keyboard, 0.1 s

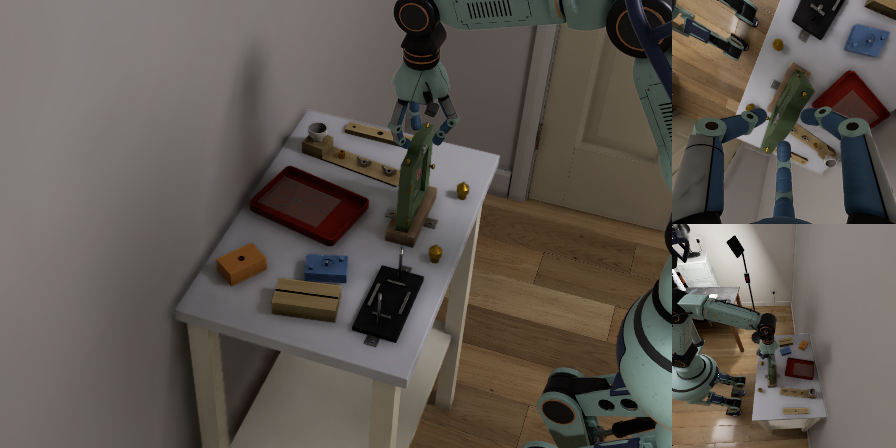R 161 1100 1427, 5 100 -1, -93 5 38, 45, tips 0 -31 146, 26 15 146, -27 15 147. Base. Camera 1315, 1 68 74, 100 -1 0

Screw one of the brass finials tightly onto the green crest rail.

> d7 f9 s19 e1 x10
